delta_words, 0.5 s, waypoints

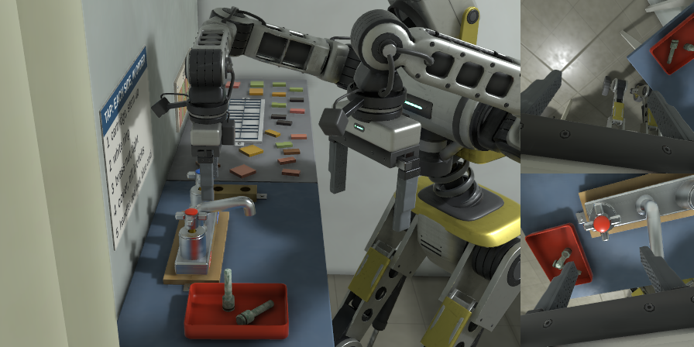R -88 538 1081, 0 100 0, 3 0 100, 80. L 139 411 773, 0 100 0, -56 0 83, 110. Base. Camera 728, 0 43 90, 100 0 0

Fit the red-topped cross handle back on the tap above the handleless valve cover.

R right 53 up 15 near 2 tipaway 0 L right 0 B500500500
